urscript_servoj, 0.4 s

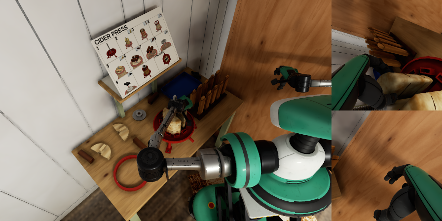R joints 145 53 -121 137 -121 82 -87, 469 -169 401, 32 -15 -94, 93 -17 34, 70, tips 15 4 124, 23 90 125, 7 89 125, -10 41 66, -22 39 60. L joints 59 94 -63 122 88 -36 -39, 466 325 230, 36 20 -91, -51 86 -1, 46, tips 15 -18 125, 24 -76 125, 7 -81 126, -10 -43 56, -22 -42 51. Torso joints 248. Base. Camera -231 484 1168, 60 -5 -80, -11 -99 -1
servoj([2.5378, 0.9316, -2.1032, 2.3831, -2.1185, 1.4308, -1.5202]) # right
rq_move(68) # right
set_thumb([0.015, 0.004, 0.124]) # right
set_index([0.023, 0.090, 0.125]) # right
set_middle([0.007, 0.089, 0.125]) # right
set_ring([-0.010, 0.041, 0.066]) # right
set_little([-0.022, 0.039, 0.060]) # right
servoj([1.0324, 1.6369, -1.0937, 2.1338, 1.5442, -0.6356, -0.6877]) # left
rq_move(134) # left
set_thumb([0.015, -0.018, 0.125]) # left
set_index([0.024, -0.076, 0.125]) # left
set_middle([0.007, -0.081, 0.126]) # left
set_ring([-0.010, -0.043, 0.056]) # left
set_little([-0.022, -0.042, 0.051]) # left
set_torso([0.248])
set_base([0.000, 0.000, 0.0000])

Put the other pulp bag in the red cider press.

servoj([2.5389, 0.9346, -2.1037, 2.3860, -2.1193, 1.4314, -1.5201]) # right
rq_move(67) # right
set_index([0.023, 0.089, 0.125]) # right
set_little([-0.021, 0.039, 0.060]) # right
servoj([1.0162, 1.6328, -1.1058, 2.1333, 1.5148, -0.6085, -0.6784]) # left
rq_move(173) # left
set_thumb([0.017, -0.061, 0.109]) # left
set_index([0.022, -0.052, 0.119]) # left
set_middle([0.006, -0.058, 0.118]) # left
set_ring([-0.010, -0.044, 0.055]) # left
set_little([-0.021, -0.041, 0.052]) # left
set_base([0.000, 0.000, -0.0003])
